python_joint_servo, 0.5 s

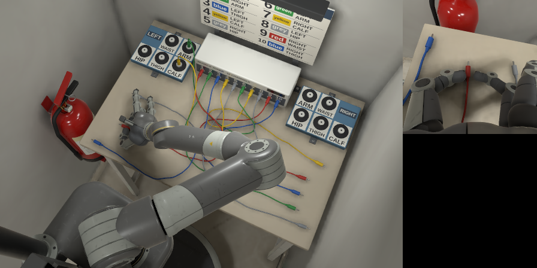R joints 36 89 47 122 38 -12 -66, 410 304 13, 3 71 -70, 98 11 15, 15, tips 0 -20 158, 30 121 160, 0 18 160, -30 125 157. Torso joints 946. Base. Camera 61 -271 1470, 29 21 -93, 52 -85 -3
arm.servo_j([0.627, 1.556, 0.819, 2.134, 0.668, -0.201, -1.159])
arm.gripper.move(0.015)
arm.move_thumb(0.000, -0.020, 0.158)
arm.move_index(0.030, 0.121, 0.160)
arm.move_middle(0.000, 0.018, 0.160)
arm.move_ring(-0.030, 0.125, 0.157)
torso.move(0.946)
base.move(0.000, 0.000, 0.000)

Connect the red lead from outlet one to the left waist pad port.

arm.servo_j([0.628, 1.568, 0.816, 2.127, 0.661, -0.205, -1.160])
arm.gripper.move(0.000)
arm.move_thumb(0.000, -0.013, 0.158)
arm.move_index(0.030, 0.125, 0.157)
arm.move_middle(0.000, 0.009, 0.160)
arm.move_ring(-0.030, 0.124, 0.157)
